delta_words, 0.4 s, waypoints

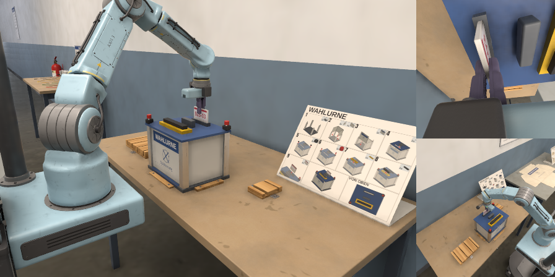R -23 251 1133, 0 100 0, -80 0 -60, 5. Camera 1297, 0 31 95, 100 -1 0

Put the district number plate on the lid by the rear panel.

R right 0 tipaway 0 open 15
